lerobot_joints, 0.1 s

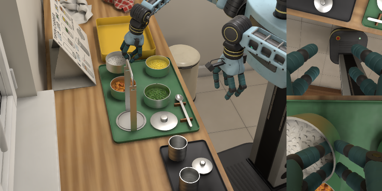R joints 110 79 -119 105 -98 69 38, 484 -410 86, 23 -4 -97, -95 18 -24, 0, tips 18 -6 130, 19 7 130, -19 6 130, -19 -7 130. L joints 131 49 -100 114 -58 98 -25, 375 165 304, 0 0 -100, 0 -100 0, 43, tips 19 30 131, 19 -30 131, -19 -30 131, -19 30 131. Torso joints 633. Base. Camera 1037 994 1151, -31 -70 -65, -91 40 0
{"right_j1.pos": 109.5, "right_j2.pos": 79.1, "right_j3.pos": -118.5, "right_j4.pos": 105.2, "right_j5.pos": -97.6, "right_j6.pos": 69.0, "right_j7.pos": 38.2, "right_grip.pos": 0, "right_thumb_x.pos": 18.0, "right_thumb_y.pos": -6.4, "right_thumb_z.pos": 129.8, "right_index_x.pos": 18.6, "right_index_y.pos": 6.5, "right_index_z.pos": 129.9, "right_middle_x.pos": -18.6, "right_middle_y.pos": 5.9, "right_middle_z.pos": 130.0, "right_ring_x.pos": -18.6, "right_ring_y.pos": -7.0, "right_ring_z.pos": 130.4, "left_j1.pos": 130.7, "left_j2.pos": 49.5, "left_j3.pos": -100.4, "left_j4.pos": 114.5, "left_j5.pos": -57.6, "left_j6.pos": 98.3, "left_j7.pos": -25.0, "left_grip.pos": 39, "left_thumb_x.pos": 18.6, "left_thumb_y.pos": 30.0, "left_thumb_z.pos": 131.1, "left_index_x.pos": 18.6, "left_index_y.pos": -29.7, "left_index_z.pos": 131.2, "left_middle_x.pos": -18.6, "left_middle_y.pos": -29.7, "left_middle_z.pos": 131.2, "left_ring_x.pos": -18.6, "left_ring_y.pos": 29.7, "left_ring_z.pos": 131.2, "t1.pos": 632.6, "forward.pos": 0.0, "left.pos": 0.0, "turn_left.pos": 0.0}

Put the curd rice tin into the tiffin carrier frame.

{"right_j1.pos": 111.5, "right_j2.pos": 79.7, "right_j3.pos": -116.4, "right_j4.pos": 105.8, "right_j5.pos": -96.4, "right_j6.pos": 72.8, "right_j7.pos": 37.5, "right_grip.pos": 0, "right_thumb_x.pos": 18.4, "right_thumb_y.pos": 15.5, "right_thumb_z.pos": 116.5, "right_index_x.pos": 18.6, "right_index_y.pos": -25.8, "right_index_z.pos": 106.3, "right_middle_x.pos": -18.6, "right_middle_y.pos": -26.3, "right_middle_z.pos": 106.9, "right_ring_x.pos": -18.6, "right_ring_y.pos": 26.5, "right_ring_z.pos": 106.2, "left_j1.pos": 130.7, "left_j2.pos": 49.5, "left_j3.pos": -100.4, "left_j4.pos": 114.5, "left_j5.pos": -57.6, "left_j6.pos": 98.3, "left_j7.pos": -25.0, "left_grip.pos": 39, "left_thumb_x.pos": 18.6, "left_thumb_y.pos": 29.6, "left_thumb_z.pos": 131.4, "left_index_x.pos": 18.6, "left_index_y.pos": -29.8, "left_index_z.pos": 131.5, "left_middle_x.pos": -18.6, "left_middle_y.pos": -29.8, "left_middle_z.pos": 131.5, "left_ring_x.pos": -18.6, "left_ring_y.pos": 29.9, "left_ring_z.pos": 131.5, "t1.pos": 632.6, "forward.pos": -0.1, "left.pos": -0.1, "turn_left.pos": 0.0}
